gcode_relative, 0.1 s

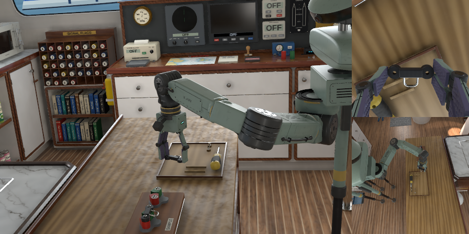R 686 16 87, 0 -1 -100, 84 -54 0, 71. Base. Camera 584 1419 685, 6 -95 -31, -100 -4 -7

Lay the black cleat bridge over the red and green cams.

G91 G1 X3.6 Y21.6 Z1.8 A-0.1 B-0.2 C-9.1 S60.9
